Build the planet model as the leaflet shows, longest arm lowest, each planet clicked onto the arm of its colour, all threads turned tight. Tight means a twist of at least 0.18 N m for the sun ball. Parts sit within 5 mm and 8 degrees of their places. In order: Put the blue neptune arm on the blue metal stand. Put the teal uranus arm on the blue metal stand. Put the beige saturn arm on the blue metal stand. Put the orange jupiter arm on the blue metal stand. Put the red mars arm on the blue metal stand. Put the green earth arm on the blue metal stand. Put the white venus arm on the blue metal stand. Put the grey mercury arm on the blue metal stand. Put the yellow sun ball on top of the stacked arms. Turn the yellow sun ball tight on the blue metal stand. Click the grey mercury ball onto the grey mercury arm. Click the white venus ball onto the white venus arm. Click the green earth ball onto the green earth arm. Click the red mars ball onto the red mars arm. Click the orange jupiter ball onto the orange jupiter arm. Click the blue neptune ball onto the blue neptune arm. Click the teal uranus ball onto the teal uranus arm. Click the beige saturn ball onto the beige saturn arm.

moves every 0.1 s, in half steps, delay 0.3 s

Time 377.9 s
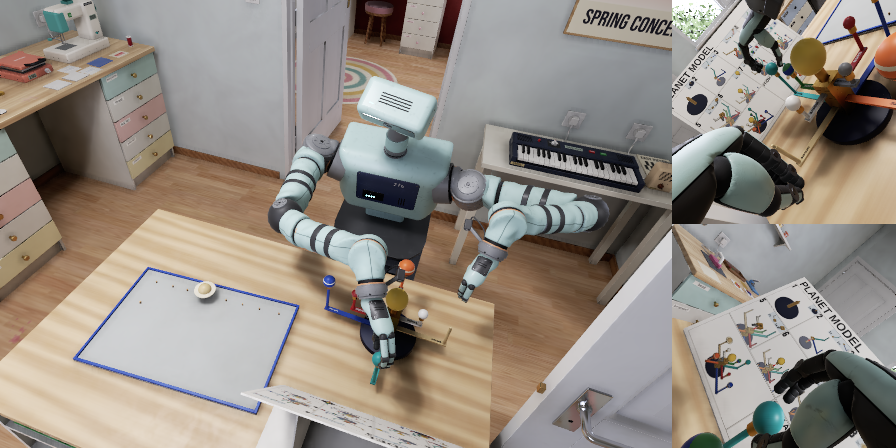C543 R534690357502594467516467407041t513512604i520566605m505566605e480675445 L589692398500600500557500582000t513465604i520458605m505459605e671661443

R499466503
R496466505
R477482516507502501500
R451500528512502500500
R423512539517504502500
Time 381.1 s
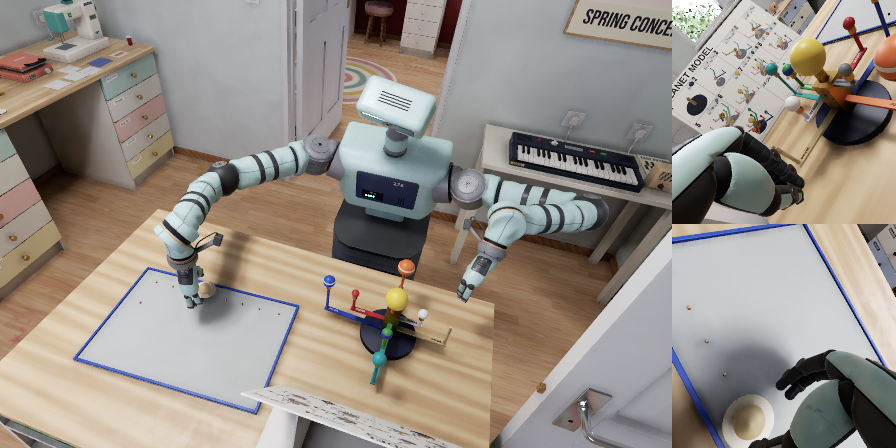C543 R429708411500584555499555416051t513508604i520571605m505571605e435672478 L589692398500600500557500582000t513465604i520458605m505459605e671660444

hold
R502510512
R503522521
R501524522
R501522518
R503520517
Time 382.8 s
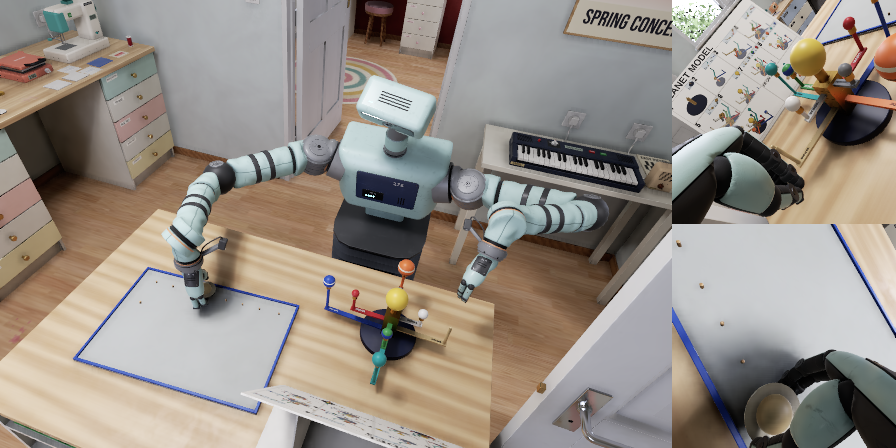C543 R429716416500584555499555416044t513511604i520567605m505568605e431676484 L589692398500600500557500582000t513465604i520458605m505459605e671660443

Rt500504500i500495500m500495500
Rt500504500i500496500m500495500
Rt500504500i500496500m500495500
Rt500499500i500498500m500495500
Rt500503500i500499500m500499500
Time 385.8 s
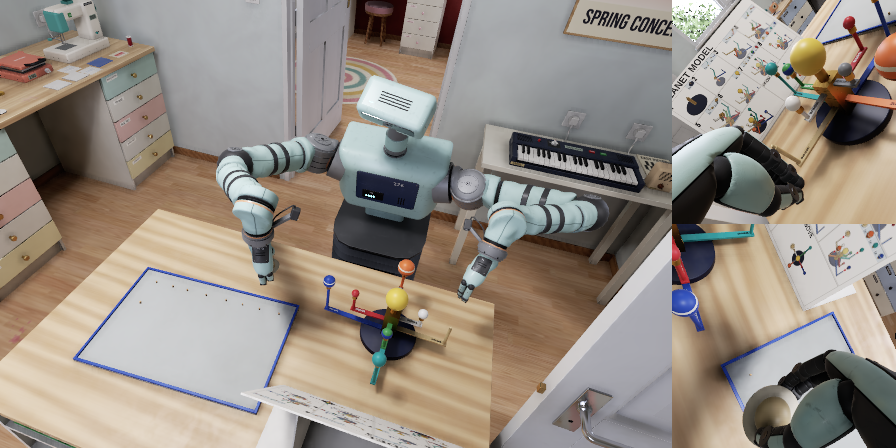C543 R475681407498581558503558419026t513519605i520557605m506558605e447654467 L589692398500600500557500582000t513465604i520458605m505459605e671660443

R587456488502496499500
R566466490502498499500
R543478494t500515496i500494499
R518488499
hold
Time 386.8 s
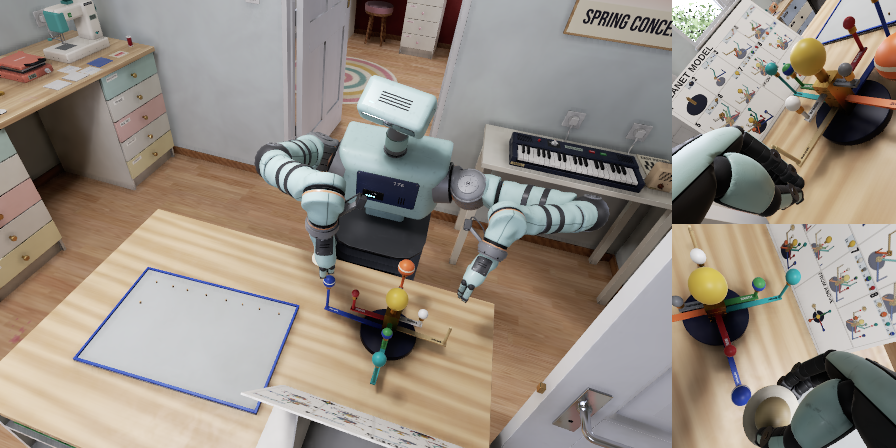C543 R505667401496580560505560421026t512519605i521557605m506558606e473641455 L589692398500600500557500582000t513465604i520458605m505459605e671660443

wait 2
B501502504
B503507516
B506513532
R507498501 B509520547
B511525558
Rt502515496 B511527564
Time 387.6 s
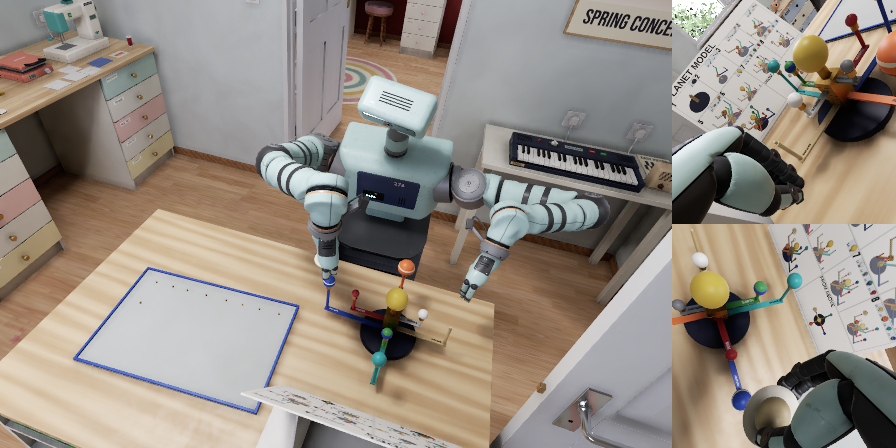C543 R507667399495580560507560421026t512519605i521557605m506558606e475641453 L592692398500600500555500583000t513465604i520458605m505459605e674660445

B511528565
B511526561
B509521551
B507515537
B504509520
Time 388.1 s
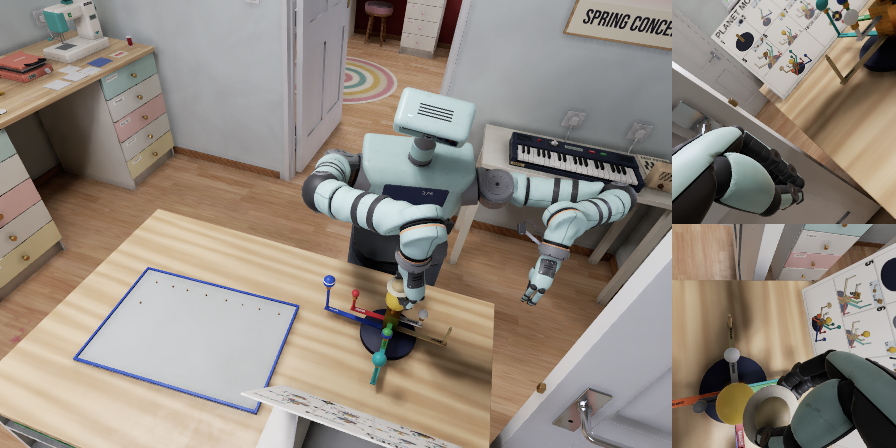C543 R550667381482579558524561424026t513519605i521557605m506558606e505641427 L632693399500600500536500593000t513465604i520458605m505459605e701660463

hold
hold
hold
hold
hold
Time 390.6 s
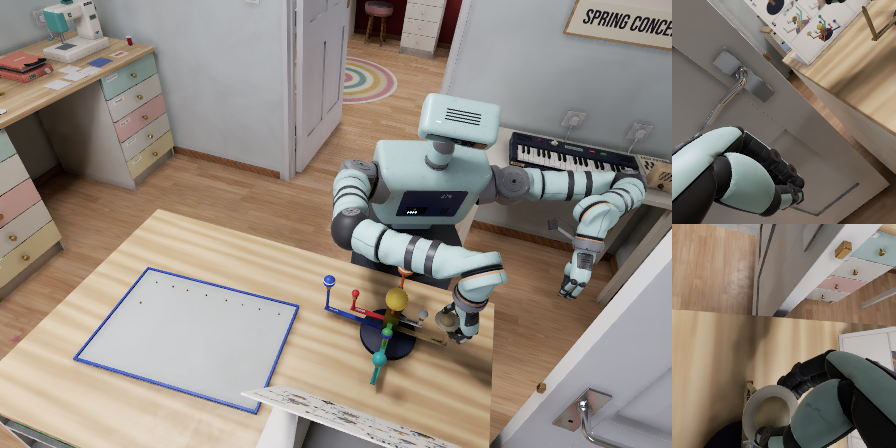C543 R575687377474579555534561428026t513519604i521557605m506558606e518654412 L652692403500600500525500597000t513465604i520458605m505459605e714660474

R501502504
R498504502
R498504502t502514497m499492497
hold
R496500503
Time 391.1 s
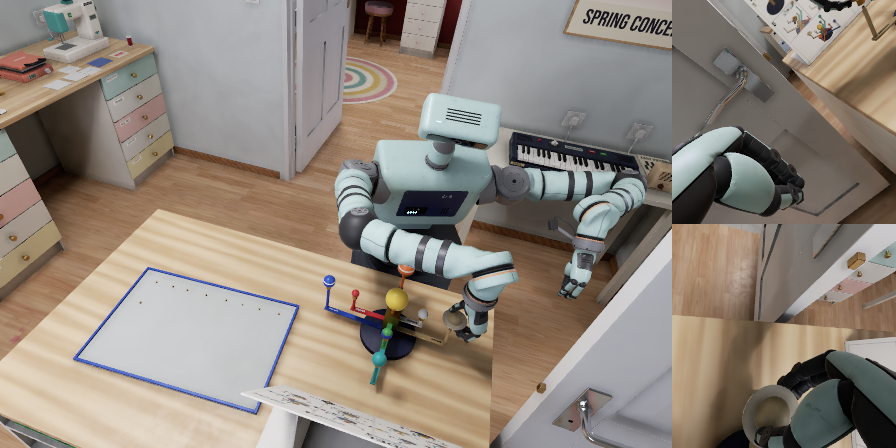C543 R578688378472579555533562429026t513519604i521557605m506558606e522653412 L652692403500600500525500597000t513465604i520458605m505459605e714660474

hold
R496500501
R498502500
R498504502
hold
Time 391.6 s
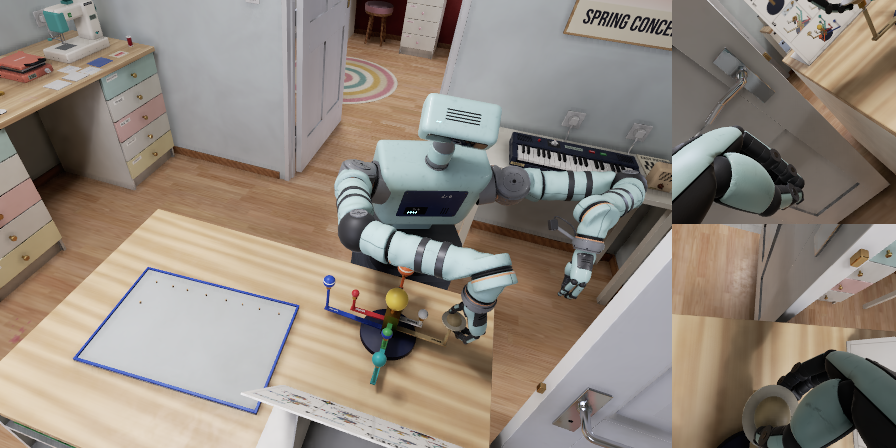C543 R578689378472579555533562429026t514519605i521557605m505558605e522654412 L652692403500600500525500597000t513465604i520458605m505459605e714660474

hold
hold
hold
hold
R498500502t502524493i498490498m500490496
R498504502t503534486i498485495m499484493
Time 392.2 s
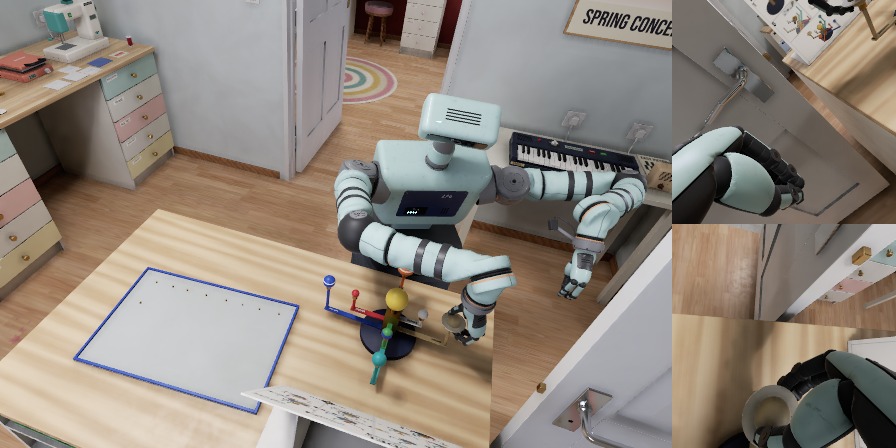C543 R578690378472579555533562429026t514518605i521557605m505557605e522655412 L652692403500600500525500597000t513465604i520458605m505459605e714660474

R498506502t503535486i498484495
R498510500t503536485i498483495m499483493
R498518498
R498522498i497485495
R496524499i498488496m501487495
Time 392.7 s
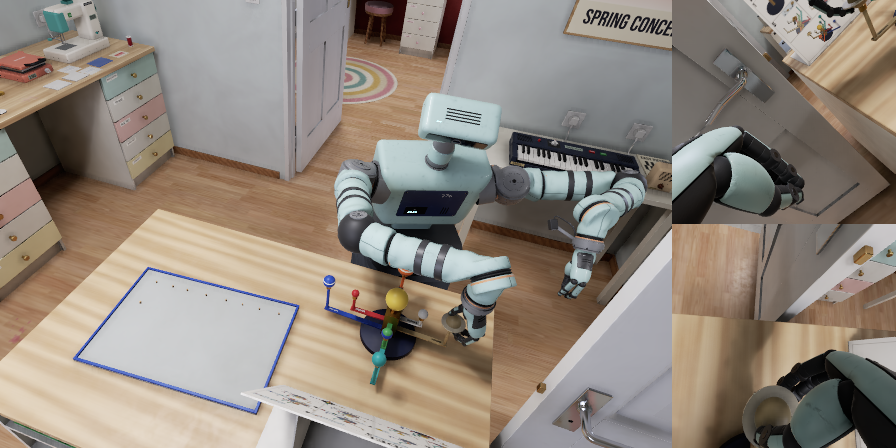C543 R579691378473579555533561429025t514519605i521556605m504556605e522655411 L652692403500600500525500597000t513465604i520458605m505459605e714660474

R496526499i498487495m501487495
hold
hold
hold
hold
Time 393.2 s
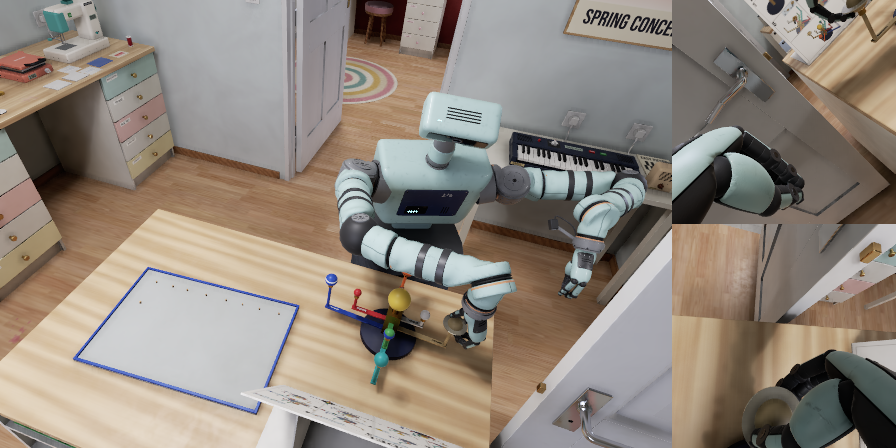C543 R580694377473579555534561429023t516516605i520552604m505552603e523657411 L653693403500600500525500597000t513465604i520458605m505459605e714661474

hold
R490514502
R490508504t500534488i498491497m499492498
R489496506t499530490i498493498m499494498
R489488506t499527492i498495499m499495499
R493482507t499525493i498496499m500496499
R497482505t499522494e504498501
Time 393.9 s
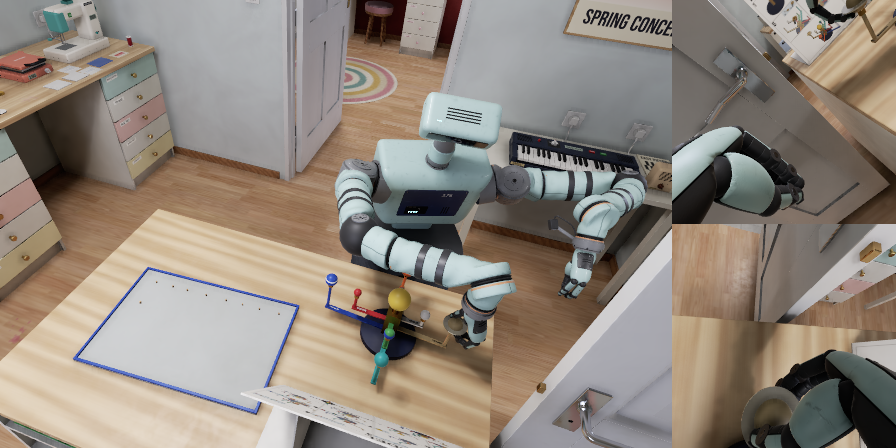C543 R580694377473579555534561428023t516515605i521551604m506552603e522657411 L653693403500600500525500597000t513465604i520458605m505459605e714661473

R497484505t499519495
R497488505t499516496i499491497m500491497
hold
Rt499515496
hold
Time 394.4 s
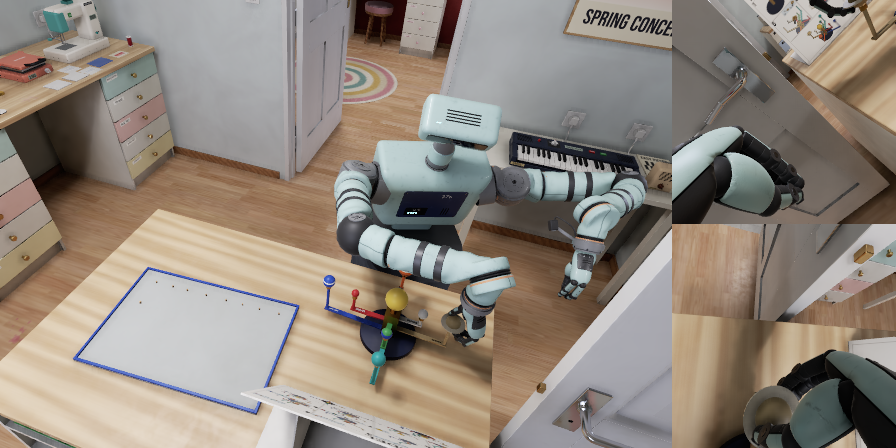C543 R578691378473579555534561428025t515518605i520556605m505557605e521656411 L652693403500600500525500597000t513465604i520458605m505459605e714660474

Rt499515497i499492498
Rt499507499i499496499m500495499
Rt500499500i500499500m500499500
Ri500501500m500501500
Rt500498500i500501500m500501499
Rt500497500i500500499m500501499
Rt500496500i499501499m500501499
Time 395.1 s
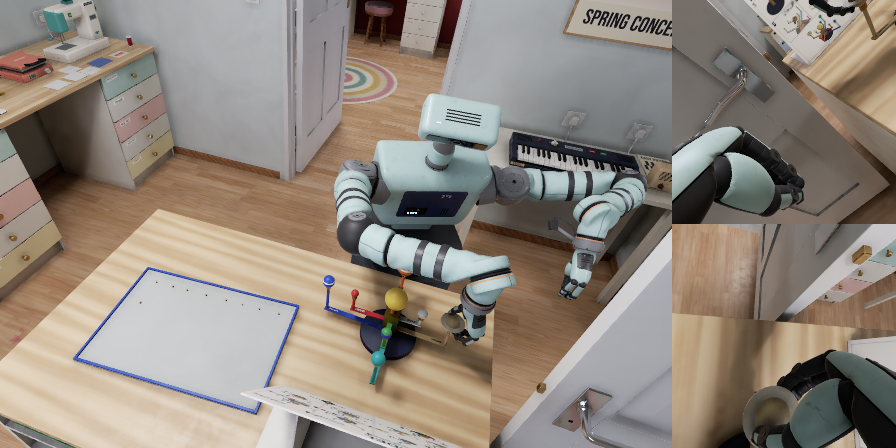C543 R578691378472579555533561428027t515518605i520557605m505558606e522655411 L652692403500600500525500597000t513465604i520458605m505459605e714660474

Rt499493500i499507500m500507500
Rt498491500i499513500m500512500
Ri499513500
Ri500506500m500506500
Rt499499500i501500500m500501500
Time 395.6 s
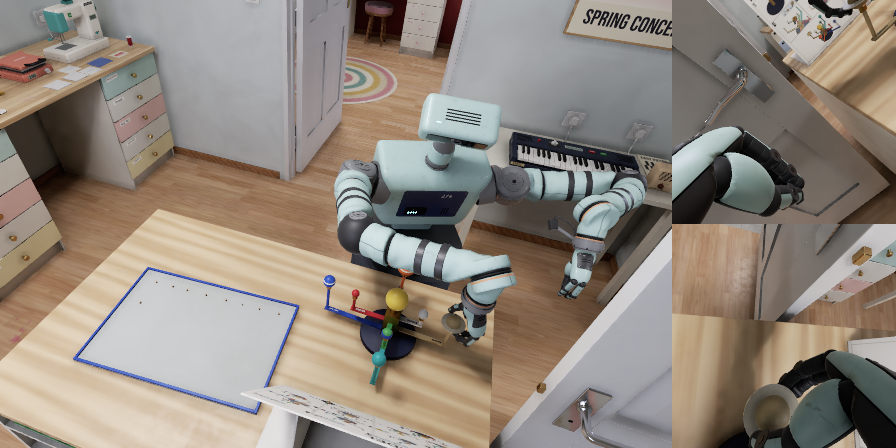C543 R578690378472579555533561429039t515513605i520564605m505564605e522655411 L652692403500600500525500597000t513465604i520458605m505459605e714660474

Ri500498500m500499500
hold
Ri500499500
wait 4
R498496502
R498494500
R499488496
R503482493
R506476489
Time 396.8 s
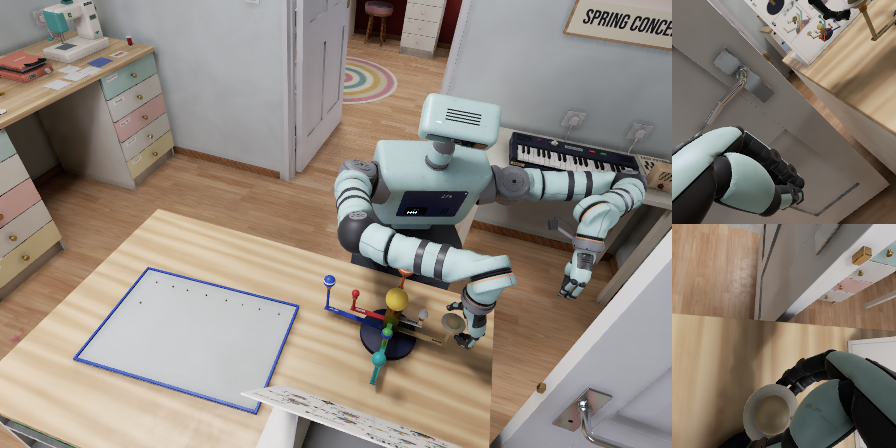C543 R579690378472579555533562429051t513507605i520571605m505572605e522655411 L652692403500600500525500597000t513465604i520458605m505459605e714660474

R508472485
R501472496496500499500
R490472516489500494500
R478468540478500489500
R469458560469500485500
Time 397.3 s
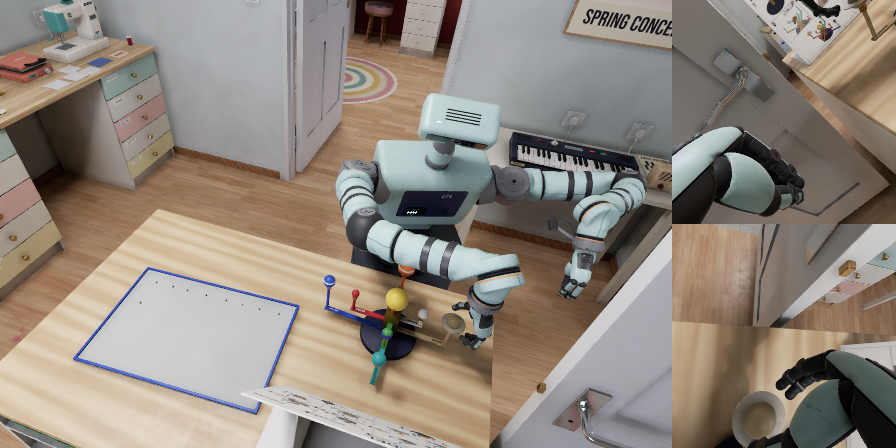C543 R580686375472579555533562429051t513507605i520571605m505572605e527653412 L652692403500600500525500597000t513465604i520458605m505459605e714660474

R462446577460500480500
R459438588456500477500e388486536
R459440588456500477500e403492540
R464448579462500480500
R471460561471500484500
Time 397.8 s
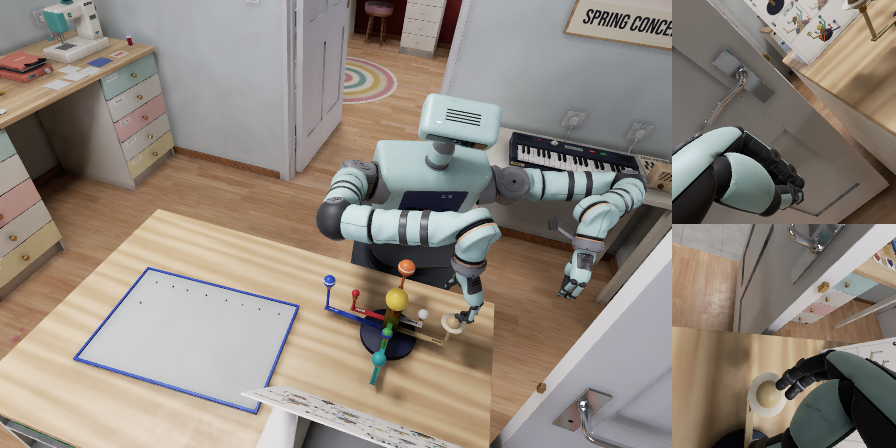C543 R575677385482592534539538416051t513507605i520571605m505572605e506648416 L652692403500600500525500597000t513465604i520458605m505459605e714660474

R480472542482500489500
R489482522491500493500
R495492509
R499498504500500500500
hold
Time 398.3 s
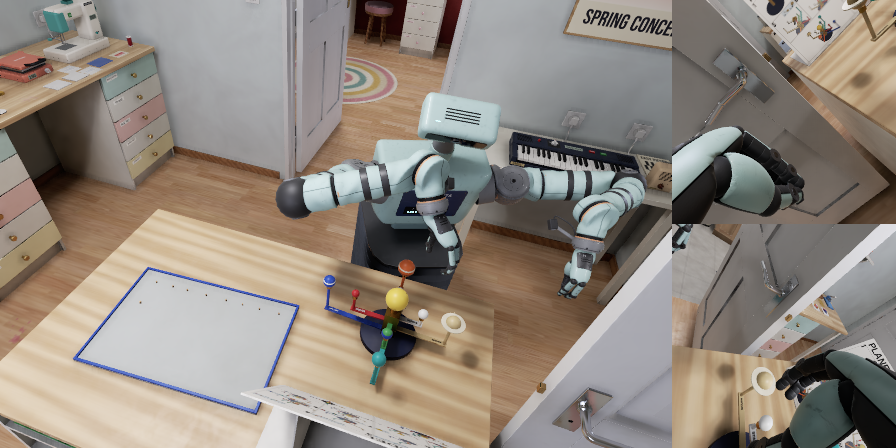C543 R567665403499600501543502410051t513507605i520571605m505571605e487645427 L652692403500600500525500597000t513465604i520458605m505459605e714660474

hold
hold
hold
R498496502
hold
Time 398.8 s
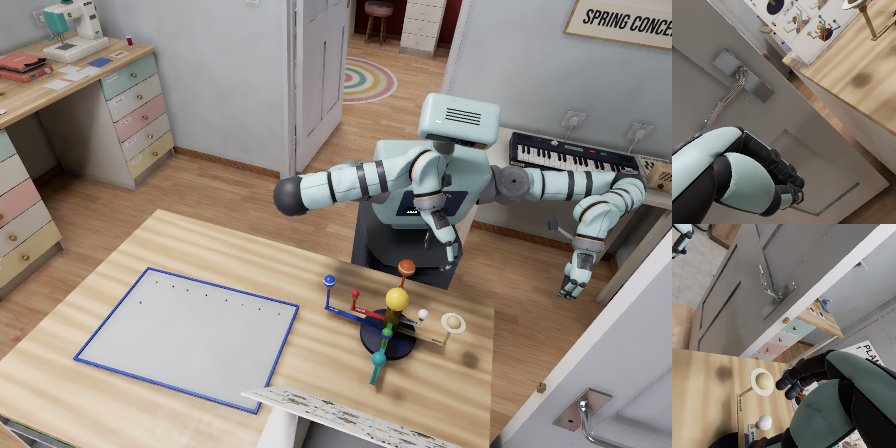C543 R567664404500600500543500410051t513507605i520571605m505571605e486645427 L652692403500600500525500597000t513465604i520458605m505459605e714660474

hold
hold
hold
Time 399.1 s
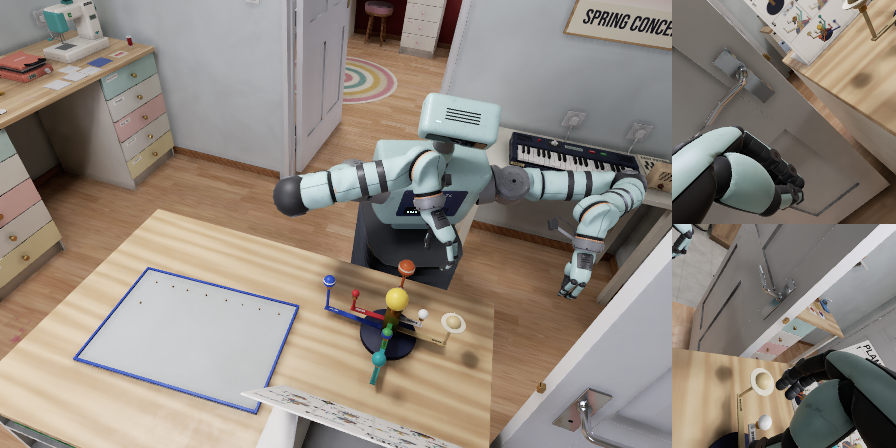C543 R567664404500600500543500410051t513507605i520571605m505571605e486644427 L652692403500600500525500597000t513465604i520458605m505459605e714660474

R498498502
done
